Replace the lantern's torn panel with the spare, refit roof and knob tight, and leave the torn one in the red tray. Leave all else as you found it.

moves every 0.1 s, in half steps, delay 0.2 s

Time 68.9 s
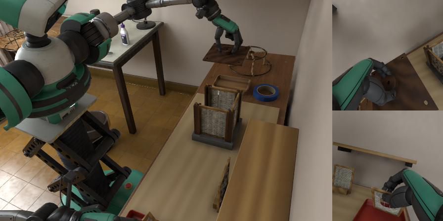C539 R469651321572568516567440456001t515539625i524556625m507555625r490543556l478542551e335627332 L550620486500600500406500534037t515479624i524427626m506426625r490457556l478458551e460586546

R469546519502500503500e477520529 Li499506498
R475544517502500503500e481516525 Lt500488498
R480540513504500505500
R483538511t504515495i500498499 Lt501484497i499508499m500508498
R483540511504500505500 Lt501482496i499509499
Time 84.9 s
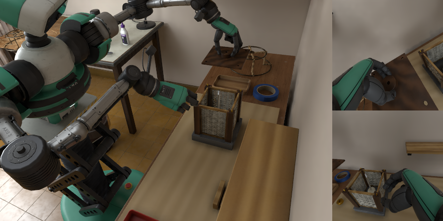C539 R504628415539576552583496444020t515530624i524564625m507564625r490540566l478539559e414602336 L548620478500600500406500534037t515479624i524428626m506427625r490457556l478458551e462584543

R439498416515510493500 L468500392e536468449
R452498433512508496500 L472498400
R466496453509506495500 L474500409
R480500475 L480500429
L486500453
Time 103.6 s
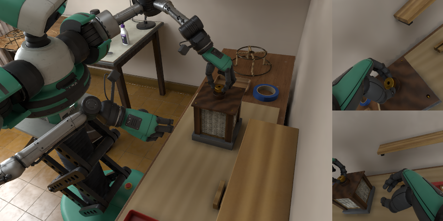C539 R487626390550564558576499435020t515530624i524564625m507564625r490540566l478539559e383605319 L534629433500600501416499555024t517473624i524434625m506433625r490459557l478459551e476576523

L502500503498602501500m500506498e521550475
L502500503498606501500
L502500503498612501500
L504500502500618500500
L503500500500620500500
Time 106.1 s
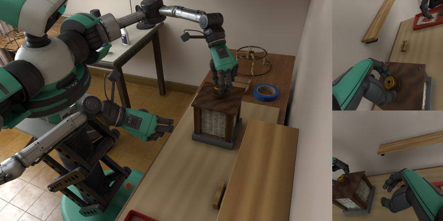C539 R487626390550564558576499435020t515530624i524564625m507564625r490540566l478539559e383605319 L534629434499600501461499592040t515480624i524426625m506425625r490459566l479461559e477584524

L502498499499392498500e508466468
L502498496499386498500
L500498497500382500500
L502498499502380499500e525470403
L502498499503378500500t500499500i500501500m500502500
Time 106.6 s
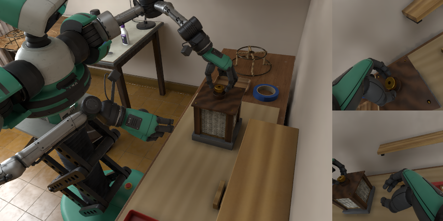C539 R487626391550564558576499435020t515530624i524564625m507564625r490540566l478539559e383605319 L534629434499600499403499526040t515480624i524426625m506425625r490459566l479461559e477576520

L500498500501378502500t500496500i500504500m500505500
L499500498501380502500e513500385
L497502500502380503500t500496500i500504500m500505500e502496384
L497502500502382503500t500502500i500504500m500504500e491490382
L499498498501416502500t500499500i500499500m500501500
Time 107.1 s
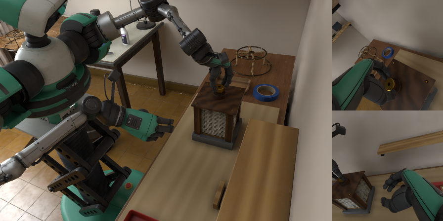C539 R487626390550564558576499435020t515530624i524564625m507564625r490540566l478539559e383605319 L535629434500600499429499430034t515478624i524429625m506430625r490459566l479461559e482572495

L499496498500460500500t501493499i500503500m500503499r500500499l500500499
Lt501485497i499506499m500506498r500500497l500500497
Lt501483496i499508498m500508497l501500497
L500500500501536502500t501486496r499500497
L500500500502580499500t501484496m500508497r499500497l501499497e497470567
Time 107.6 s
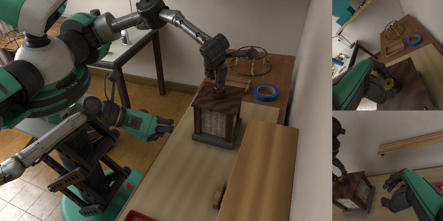C539 R487626390550564558576499435020t515530624i524564625m507564625r490540566l478539559e383604320 L535629434501600500480500402026t516475624i524434625m506433625r491459565l479461558e481572479

L500498503502612499500t500490498i500502500m500506498
L500498503502620499500t500488497i500503499r500500497
L501498504500620500500t500486496i499504499m500507497r500499497l500500498
L502498503500620500500t499483495i499505498m500508497l500500498
L501498504499620498500r500499497l500499498
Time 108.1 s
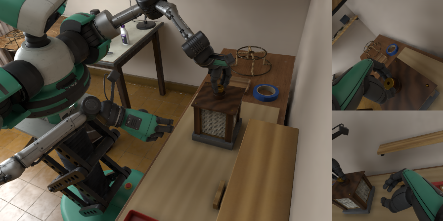C539 R486626390550564558576499435020t515530624i524564625m507564625r490540566l478539559e382605319 L534629433500600501424500435025t517474624i524435625m506433625r490459561l479460554e481567494

L501498504500620497500e475526601
L501498504499616498500r500499498l500499499
L502498503500610500500t498484496l500499499
L502500503500604500500
L502500503499600498500
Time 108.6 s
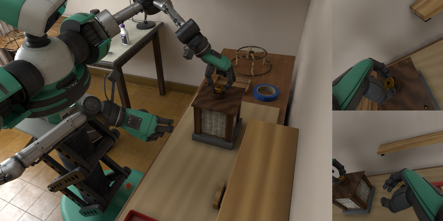C539 R487626390550564558576499435020t515530624i524564625m507564625r490540566l478539559e383605319 L534629433500600501405499532024t517473623i523434624m506433625r490458557l478459552e476573520

L502498503497598500500
L502498503498600501500e516544485
L504500502500604500500t497486496i499507499r500499499
L503500500498610501500
L503498500498616501500
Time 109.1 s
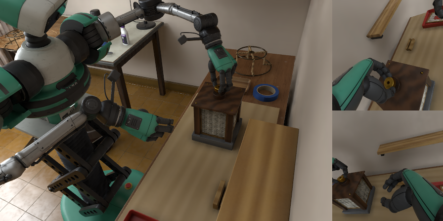C539 R487626390550564558576499435020t515530624i524564625m507564625r490540566l478539559e383605319 L534629434500600501464499593024t517472624i524433624m506432625r490458556l478458551e477582524

L503500500498620501500
L503500500501620502500t497488496i499506498e529502352
L500500500500588503500t499495499i500503500m500504499
L499498498500544503500t500501500i500501500m500501500
L500500500500514500500t500501500i500499500m500499500
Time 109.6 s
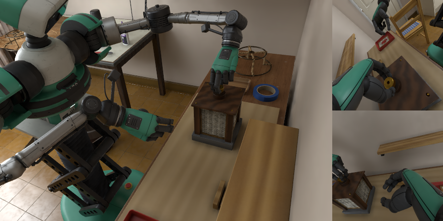C539 R487626391550564558576499435020t515530624i524564625m507564625r490540566l478539559e383605319 L534629434501600500558499582024t516472624i524433625m506432625r490457556l478458551e485588500

Lt500501500i500498500m500498500
Lt499501500i500497500m500497500
Lt500503500i500496500m500496500
Lt499505500i500495500m500496500r500502504l500501504
Lt499505500l500501503
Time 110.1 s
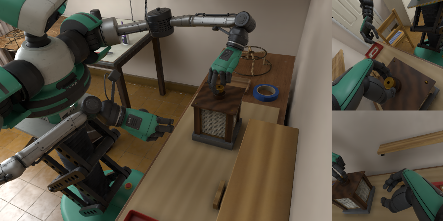C539 R487626391550564558576499435020t515530624i524564625m507564625r490540566l478539559e383605320 L534629434501600500573500568029t517474624i524431625m506430626r490457556l478458551e485587492

L498500501501498502500r500502507l501502506
L500498500500466500500l500501503
L500498500500422500500r500500504l500500503e488500607
L500498503498390501500t499501501r500500502l500500502
L498498504498380501500r500500502
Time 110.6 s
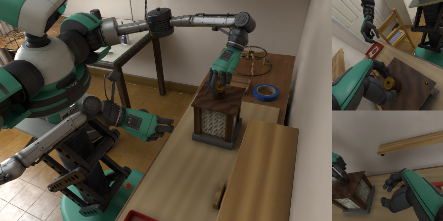C539 R487626390550564558576499435020t515530624i524564625m507564625r490540566l478539559e383604320 L534629433500600501568499573039t516480624i524426625m506426626r490460563l478460556e485587494

L498498501497382500500r500500502e460486608
L498496497496388498500l501500501
L498498497497394500500
L499496498497398500500e479470532
L500498500499398498500
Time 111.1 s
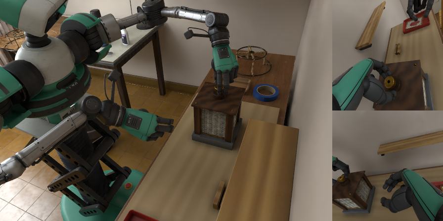C539 R487627391550564558576499435020t515530624i524564625m507564625r490540566l478539559e383605319 L534630434500600501478499598040t515481625i524426625m506426626r490459566l478461559e478585522

L500498500499396498500
L502502499499392498500e510470467
L503498498499386498500
L503498498500382500500e524464420
L502496499500380500500
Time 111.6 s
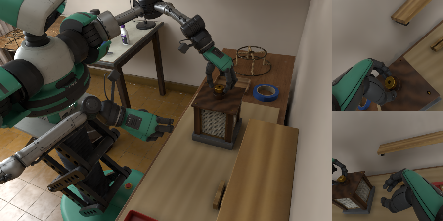C539 R487626391550564558576499435020t515530624i524564625m507564625r490540566l478539559e382604320 L534629434499600500410499544040t515481625i524426625m506426626r490459566l479460559e476578523

L500498500502380499500t500497500i500502500m500502500
L497500500501378502500t500494500i500505500m500506500e519488385
L499500498502378503500t500494500
L499500498502380503500t500499500i500505500m500505500e504498379
L499502498502384503500t501495499i499501500m500501499e493492378
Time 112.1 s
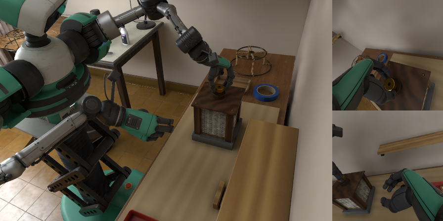C539 R487626391550564558576499435020t515530624i524564625m507564625r490540566l478539559e383604320 L535629434500600499416499446035t515479625i524428625m506428626r490459566l479460559e482572501

L497498500501416502500t501489497i499503499m500503498r500500498l500500499
L497496500500460500500t502480495i499507498m500508497r500500497l500500497
L498500501500488500500t502480495i499509498m499511497
L500498503501500502500t502481495m499511497r500500497l501500498
L500498503501536502500r500500497l501499498
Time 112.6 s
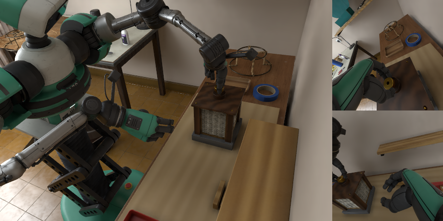C539 R487626390550564558576499435020t515530624i524564625m507564625r490540566l478539559e383605319 L535629433500600500479500402025t515473624i523434625m507432625r490459564l479460558e481572479

L500498503500582500500t501484495i499505499m500508497l500499498e497468571
L500498503500612497500t500486496i500503499m500506498r500500497l500500498
L500498503500620497500t499488497i500502499m500505498l500500498
L500498503502620499500t498489497r500499497l500500498
L501498504502620499500l500499498
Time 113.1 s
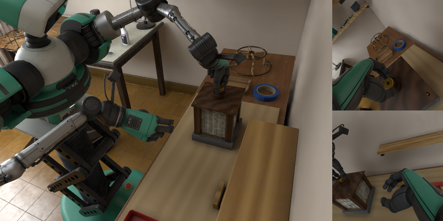C539 R487626390550564558576499435020t515530624i524564625m507564625r490540566l478539559e383605319 L535629433500600500439500421024t516473624i523435625m506433625r490460560l479460554e481568489

L501498504500622500500t498488497r499499498
L501498504500622500500t498485496i500504499m501506498r499499498l500499499e477530603
L501498504499616498500t498483495i499505499m500507497
L501498504499610498500r500499499
L502500503499606498500t498485496i499505499r500499499e488532543
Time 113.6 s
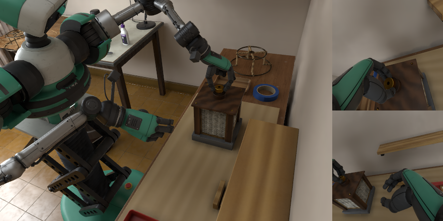C539 R487626390550564558576499435020t515530624i524564625m507564625r490540566l478539559e383605319 L534629433499600501401499513025t517474624i524434624m506433625r490458557l478459552e477571516

L502500503499602498500t497486496
L502498503499598498500
L502498503500600500500e518552484
L504498502500604500500
L504500502498610501500
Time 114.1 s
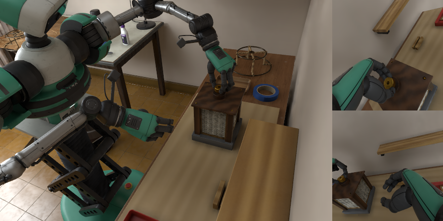C539 R487626390550564558576499435020t515530624i524564625m507564625r490540566l478539559e383605319 L534629434500600501448499585024t516472624i524434625m506433625r490457556l478458551e475579525

L504498502498616501500
L504498502498622501500e534512381
L503500500498622501500t497488497
L502498499498590501500t499495499i500503499m500504499
L500500497500546500500t500501500i500501500m500501500
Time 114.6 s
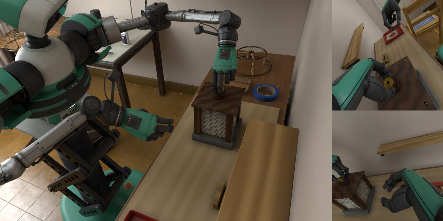C539 R487626391550564558576499435020t515530624i524564625m507564625r490540566l478539559e383605319 L534630434500600501539499592024t516472624i524433625m506432625r490457556l478458551e483588507

Lt500501500i500499500m500499500
Lt499501500i500498500m500498500
Lt499502500i500497500m500497500
Lt499504500i500496500m500496500
Lt499506500i500495500m500496500r500500503l501502502
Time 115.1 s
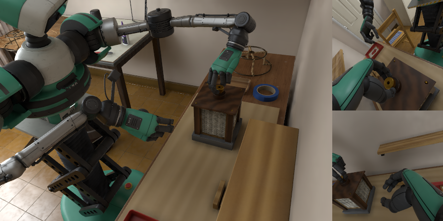C539 R487626391550564558576499435020t515530624i524564625m507564625r490540566l478539559e383605319 L534629434500600500573500569028t517474624i524432625m506431625r490457556l478458551e485588492

L498498501r500501504l501503503
Lr500502507l500502505
L500498500500472500500m501500500r500501504
L500500500500430500500r500499503l500500503e490494594
L500500503500396500500r500500502
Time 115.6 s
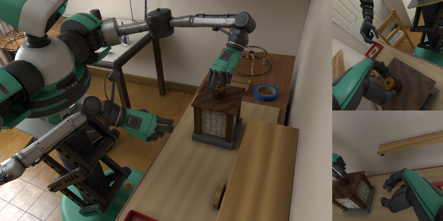C539 R487626390550564558576499435020t515530624i524564625m507564625r490540566l478539559e383605319 L534629434500600500573500569039t515480624i524426625m506426625r490459560l479461554e485588492

L498498504498382501500r500500502l501500502
L497498502496382501500
L499496498497388500500r500500502l500500502e463480585
L498498497497392500500r500501501
L500498497497396500500r500501501l500500501
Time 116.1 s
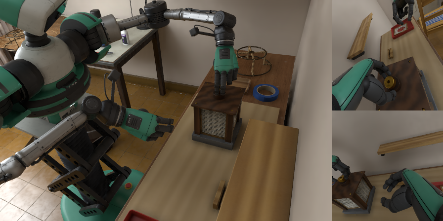C539 R487626391550564558576499435020t515530624i524564625m507564625r490540566l478539559e382604320 L534630434500600502501498600039t515480624i524426625m507426625r490459564l479461558e480586517

L500496497496398498500e486466514
L500498500499398498500
L499498498499396498500
L500500497500392500500
L503498498500386500500e521466430
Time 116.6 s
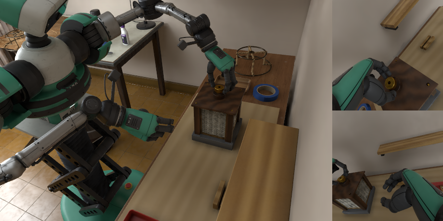C539 R487626391550564558576499435020t515530624i524564625m507564625r490540566l478539559e383604319 L534629434500600500422500563039t515480624i524426625m507426625r490460566l478461560e475579525

L502500499500382500500
L500500500500380500500
L499498498501378502500t500495500i500504500m500505500e522488386
L499498498501378502500
L497500500502380503500i500504500m500505500e507496380
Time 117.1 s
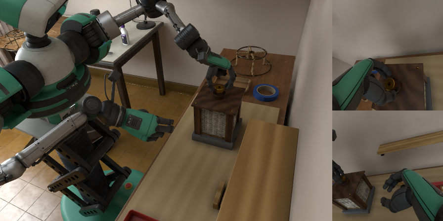C539 R487626390550564558576499435020t515530624i524564625m507564625r490540566l478539559e383605319 L535629434500600499404500471039t515480624i524426625m507426625r490460566l478461560e480573508

L497504500501380504500t500502500i500504500m500504500e496492378
L499500498502404503500t500499500i500499500m499500500
L499498498501446502500t501493499i499501500m500502499r500500499l501500499e492500445
L497500500501482502500t501485497i499505499m500506498r500500497l501500497
L498498501500496500500t501480495i499509498m500509497
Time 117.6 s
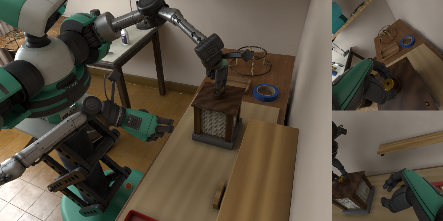C539 R487626390550564558576499435020t515530624i524564625m507564625r490540566l478539559e383605319 L535629434501600500472500404031t515478624i524432625m506432625r490460566l478461560e481571480

L498500501500524500500t501485496i499506498r500500497l501500497
L500498503500568500500t501483496i499506499m499510497r500500497l501499497
L500498503500604500500t501482495e496470595
L498498504502618499500m500511497r500500497l500500498
L500498503502620499500t499482495m500509497l500500498
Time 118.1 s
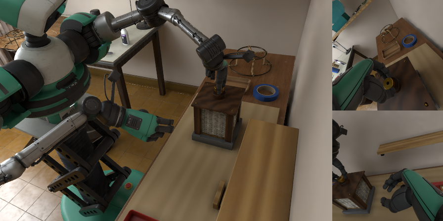C539 R487626390550564558576499435020t515530624i524564625m507564625r490540566l478539559e382604320 L535629433500600500461500408024t516473624i523435624m506433625r490460562l479461556e481570483

L500498503502622499500t498484496i500504499m500507498r500499497l500500498
L500498503500622500500t496487496i500503499m500506497l500499498
L501498504499620498500t496489497i500502499m500505498e478528607
L501500504499618498500t495491497i500501499m500504498r499499499l500499499
L501500504499612498500l500499499
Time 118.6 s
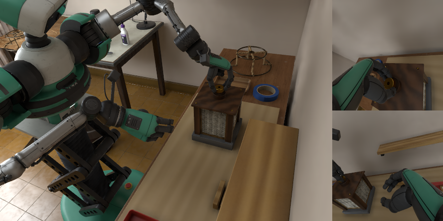C539 R487626390550564558576499435020t515530624i524564625m507564625r490540566l478539559e383605319 L534629433499600501401500486024t518474624i523435625m506434625r490459558l479460552e479569509

L501500504500606500500t496487497i500503500m500507498r500499499
L504498505500602500500t497484496i499506499m500510497r500499499e492530529
L502498503500600500500t498483495i499507498m500511496l500499500
Re500500500 L502498503499600498500i499508498m499512496r500499499e515542490
L502498503498602501500t497486496i499506498m499510496
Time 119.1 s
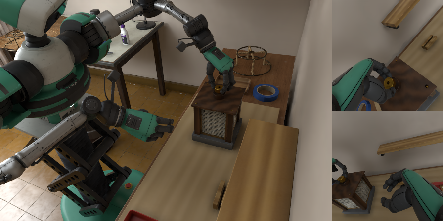C539 R487626390550564558576499435020t515530624i524564625m507564625r490540566l478539559e383605319 L534630433500600501431499572024t517472624i524434625m506432625r490458556l478459551e475577525

L504500505498608501500t497487497i499505499m500510497
L504500502498614501500t496488497m500509497
L504498502498620501500t496489497
L503500500500622500500t496491497i499504499m500508497
L502500499498600501500t498495499i500502500m500504499
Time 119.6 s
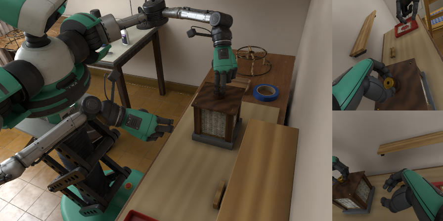C539 R487626390550564558576499435020t515530624i524564625m507564625r490540566l478539559e383605319 L534630434501600501514499599024t517472624i524434625m506432626r490457556l478458551e481586515

L502500499500558503500t500499500i500501500m500501500
L500500500501522502500t500501500i500499500m500499500
Lt500501500i500498500m500498500
Lt500502500i500498500m500498500
Lt500502500i500497500m500497500
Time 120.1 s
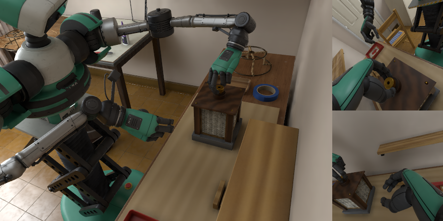C539 R487626390550564558576499435020t515530624i524564625m507564625r490540566l478539559e383605320 L534630434500600500573500569027t517474624i524433625m506431626r490457556l478458551e485588492

Lt499506500i500495500m500495500r500501502l500501501
Lm500496499r500502506l501502505
Li500497500r500501505l500501503
Lr500501503l501502505
L500498500500470500500r500500502l500501504e498496542
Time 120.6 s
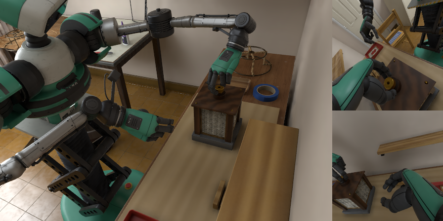C539 R487626390550564558576499435020t515530624i524564625m507564625r490540566l478539559e383605319 L534630434500600500573500568038t516479624i524427625m506426626r490458558l478459553e485588492

L500498500500426500500t499500500r500500502
L500498503500392500500r500500502l500500502e476496637
L498498504497380500500r500500502
L498498501497382500500r500500502l501500501e462480607
L498498497497388500500
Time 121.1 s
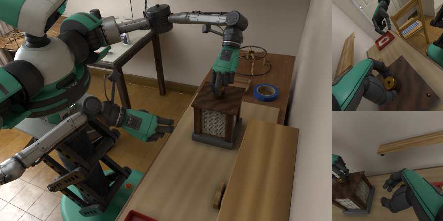C539 R487626390550564558576499435020t515530624i524564625m507564625r490540566l478539559e383604319 L534630434500600502539498592040t515481624i524426625m506425625r490459563l478461558e484587507

L498498497497394500500r500501501
L499498498496396498500r500501501
L500496500496398498500
L500498497499398498500e498470491
L500498497499396498500
